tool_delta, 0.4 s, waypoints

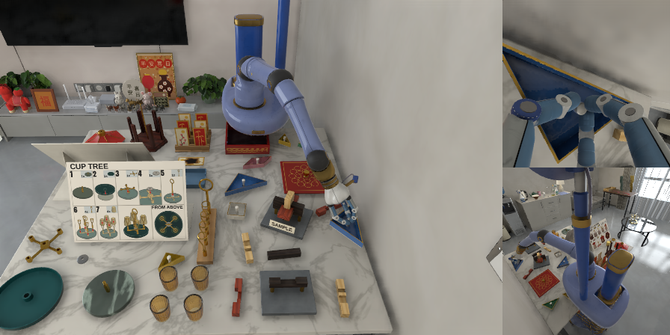R 356 916 805, 50 79 -35, -18 -31 -93, 7, tips 0 -16 146, 6 3 146, -10 6 146. Base. Camera 1027, 0 64 77, 100 0 0

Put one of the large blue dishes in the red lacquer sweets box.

R500500499500500500493t500513494i486492490m515487489 B441488500
